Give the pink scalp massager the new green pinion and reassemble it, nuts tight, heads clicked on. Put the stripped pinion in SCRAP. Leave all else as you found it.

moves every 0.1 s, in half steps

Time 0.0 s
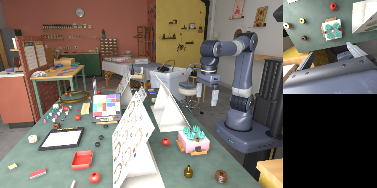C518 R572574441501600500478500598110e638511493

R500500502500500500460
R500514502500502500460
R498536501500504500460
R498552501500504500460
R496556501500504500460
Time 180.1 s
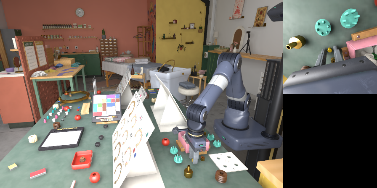C518 R555637417501600500488500599026e607533467

hold
hold
hold
R502498502500500500474
hold
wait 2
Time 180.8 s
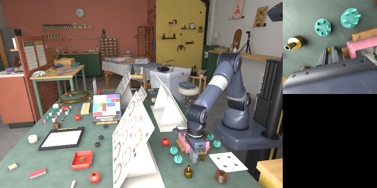C518 R555637417501600500488500599013e607534467

hold
hold
R500480502
R500452502
R503426506
R506408515
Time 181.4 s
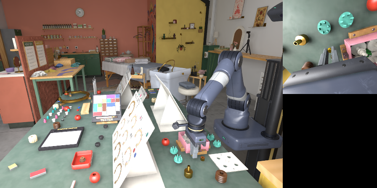C518 R555628417501600500488500599013e609530469

R510422541
R516454574
R524484595
R525496603
R522506591
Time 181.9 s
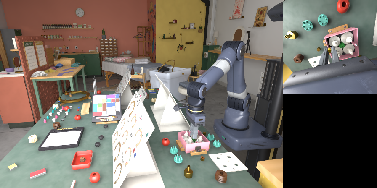C518 R559617437501600499488501599013e618519484

R517518566
R510520539
R502510516
R502502504
hold
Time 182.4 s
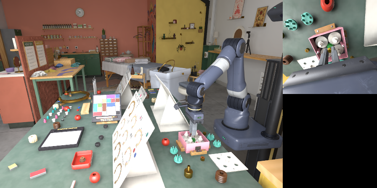C518 R561620446501600500488500599013e621517488

hold
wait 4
R504514502
R506528503
R506526503
R502516502
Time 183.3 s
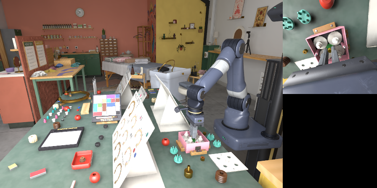C518 R562624446501600500488500599013e619518487

R502508502
hold
R500500502
hold
R500500502
R500506502
R500514502
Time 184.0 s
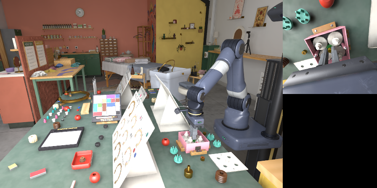C518 R562626446501600500488500599013e619518487

R500522502
R500528502
R500530502
R500526502
R500516502
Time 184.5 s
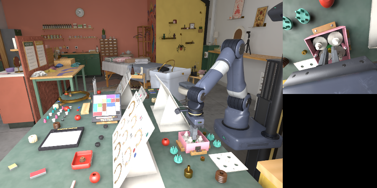C518 R562627446500600499488501599013e618519486

R500506502
R500500502
R500496502
hold
R500494502
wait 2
R500494502500500500513
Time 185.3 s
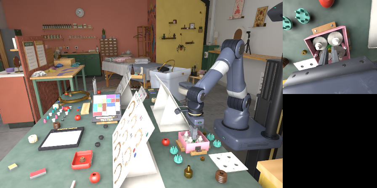C518 R562627446501600500488500599013e619519487

hold
hold
hold
R502484502
R502454502
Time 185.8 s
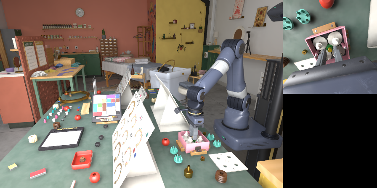C518 R562625446501600500488500599026e619518487

R516448486
R543466456
R563486434
R568496427
R568500427
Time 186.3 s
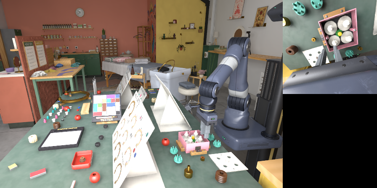C518 R574617433501600500488500599026e626516485

R570502427498500500500
R568510429
R564526432
R545542451
R523554476
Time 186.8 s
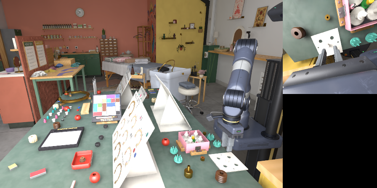C518 R590621416500600500488500599026e630519476

R506544497
R500520502
hold
hold
hold
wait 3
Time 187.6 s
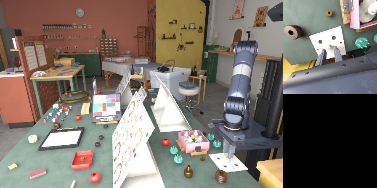C518 R592629414501600500488500599026e628520473

R500514498
R500530496
R500534498
R500528502
R502516502
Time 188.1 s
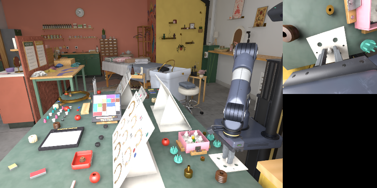C518 R592635414501600500488500599026e626523470

hold
hold
R500498502
R500498502500500500474
hold
hold
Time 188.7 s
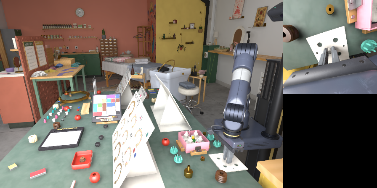C518 R592636414501600500488500599013e626523469

hold
R500494502
R500466502
R500434502
R497410506
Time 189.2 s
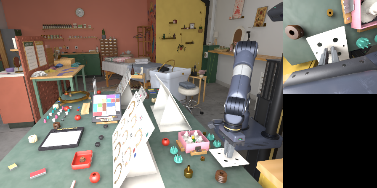C518 R592629414501600500488500599012e628520473

R490406515
R467434541
R442474568
R429494581
R427500583
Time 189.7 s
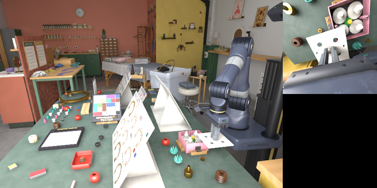C518 R580615426501600499488501599012e629516484

R429502583
R431500581
R440504568
R456508552
R477506528
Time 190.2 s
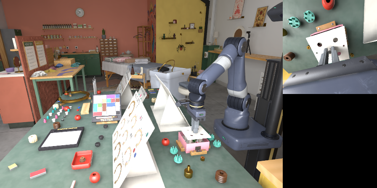C518 R563617446501600499488501599012e623516489

R495502510
hold
hold
hold
hold
hold
R502498500
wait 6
R500508502500498500500
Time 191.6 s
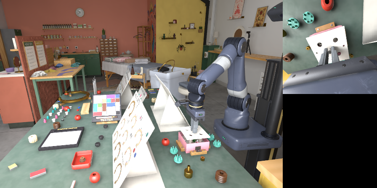C518 R563617446501600500488501599012e623516489

R500516502
R500518502
R500514500
R502508502
hold
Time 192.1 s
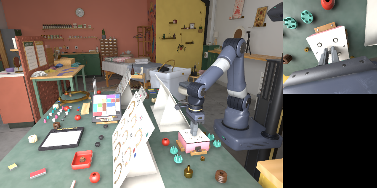C518 R562621446501600500487500599012e621517488

hold
hold
R500506500
R500514500
hold
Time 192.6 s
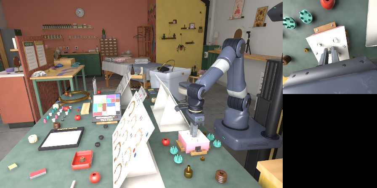C518 R562623446501600500487500599012e620518488

hold
R502504502500500500514
hold
hold
hold
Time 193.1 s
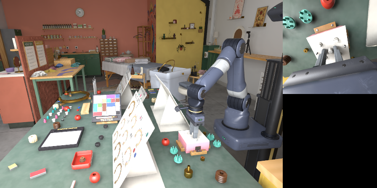C518 R562623446501600500487500599026e620518488

R500496502
R500474498
R503454488
R509464455
R510484421
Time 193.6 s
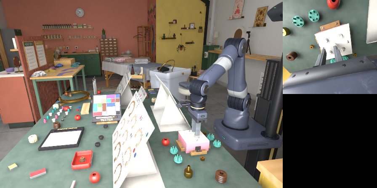C518 R563616441501600500487500599026e622517487

R512498407
R512506409
R510530427
R508554447
R505562472
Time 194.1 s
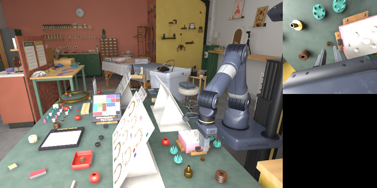C518 R566623419501600500487500599026e617524474

R503554492
R502530502
hold
hold
R500498502
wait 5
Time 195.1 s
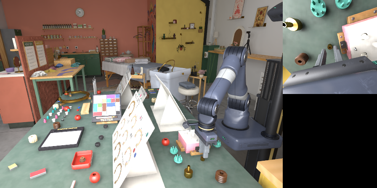C518 R566630418501600500487500599026e615526471

R500514502
R498528502
R498530502
R500526502
R502514502
